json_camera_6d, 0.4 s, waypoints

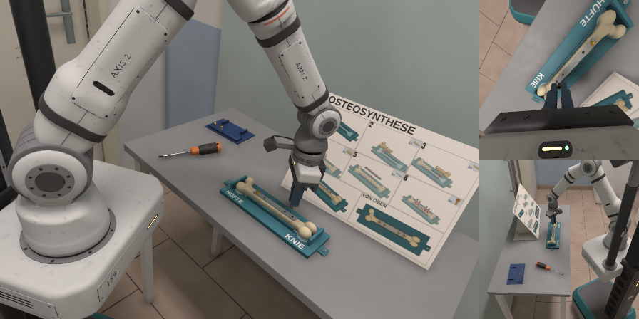R 132 97 797, -13 82 56, -2 -57 82, 7. Base. Camera 596, 12 -82 -56
{"arm": {"position": [0.132, 0.097, 0.797], "rotation": [-0.991, -0.095, -0.094, -0.023, -0.567, 0.823], "gripper": 0.007}, "base": [0.000, 0.000, 0.000]}

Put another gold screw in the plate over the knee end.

{"arm": {"position": [0.133, 0.110, 0.798], "rotation": [-0.991, -0.074, -0.114, -0.053, -0.564, 0.824], "gripper": 0.000}, "base": [-0.001, 0.000, -0.001]}
